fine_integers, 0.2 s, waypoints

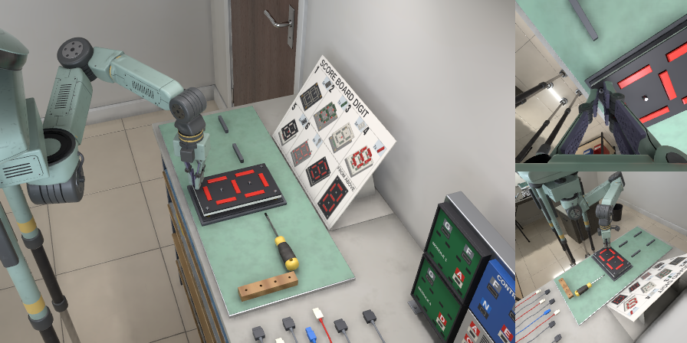R 565 31 66, 0 0 -100, 83 -55 0, 8. Base. Camera 333 -1082 1115, 26 69 -67, 94 -34 0
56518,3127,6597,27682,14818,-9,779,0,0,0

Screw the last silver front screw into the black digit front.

56487,3185,6504,27816,14573,-16,0,-5,-4,1
